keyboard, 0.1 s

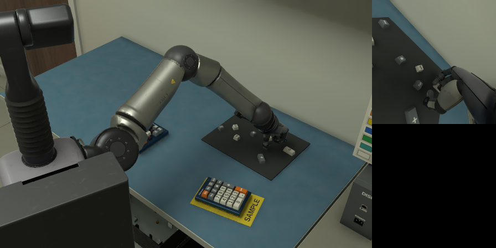R 284 953 1092, 0 100 0, 80 0 60, 8, tips 15 24 90, 15 54 91, 5 36 63, -8 34 55. Base. Camera 1787, 1 62 78, 100 -1 0

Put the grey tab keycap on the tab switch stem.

> a1 w1 q1 x1
